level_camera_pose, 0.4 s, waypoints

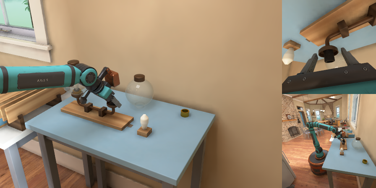R -138 590 1110, 44 79 43, -70 0 71, 77. Base. Camera 698, 0 44 90, 100 1 0
R465648527544579543430500571077 B500500500

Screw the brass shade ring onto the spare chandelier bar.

R466644527544579543429500571077
